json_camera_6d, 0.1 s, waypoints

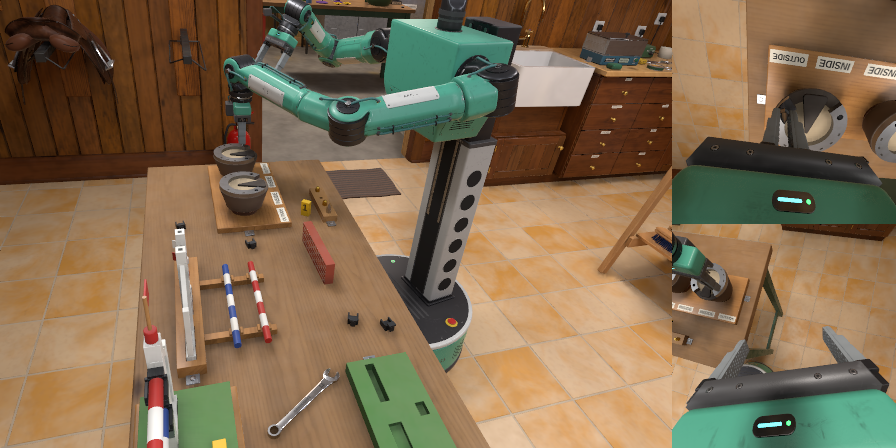R -234 -537 1575, -52 85 12, -63 -47 62, 110. L -286 -259 1405, -9 83 54, 24 55 -80, 12. Base. Camera 698, 9 -83 -55
{"right": {"position": [-0.234, -0.537, 1.575], "rotation": [-0.579, -0.242, -0.779, -0.632, -0.470, 0.616], "gripper": 0.110}, "left": {"position": [-0.286, -0.259, 1.405], "rotation": [0.966, -0.056, 0.254, 0.242, 0.548, -0.800], "gripper": 0.012}, "base": [0.000, 0.000, 0.000]}

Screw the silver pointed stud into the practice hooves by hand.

{"right": {"position": [-0.234, -0.537, 1.575], "rotation": [-0.579, -0.242, -0.779, -0.632, -0.471, 0.616], "gripper": 0.110}, "left": {"position": [-0.284, -0.260, 1.405], "rotation": [0.969, 0.196, -0.150, -0.231, 0.514, -0.826], "gripper": 0.000}, "base": [0.000, 0.000, 0.000]}
